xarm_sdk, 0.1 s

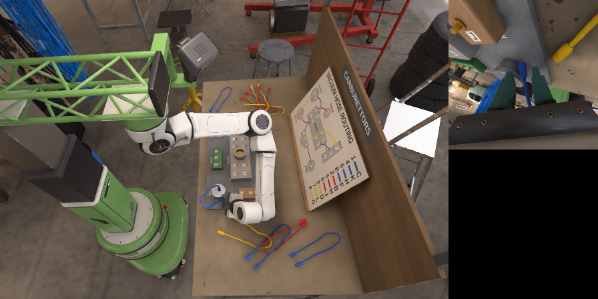R 525 -60 50, -44 52 -74, -20 -85 -48, 30. Base. Camera 592 -493 1125, -5 55 -84, 100 0 -7
arm.set_servo_cartesian([524.8, -59.8, 50.3, -146.7, 28.4, 4.1])
arm.set_gripper_position(269)
base.move(0.0, 0.0, 0.0)

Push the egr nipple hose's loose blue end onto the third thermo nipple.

arm.set_servo_cartesian([525.1, -60.0, 50.4, -146.6, 28.1, 4.1])
base.move(-0.1, 0.1, 0.0)
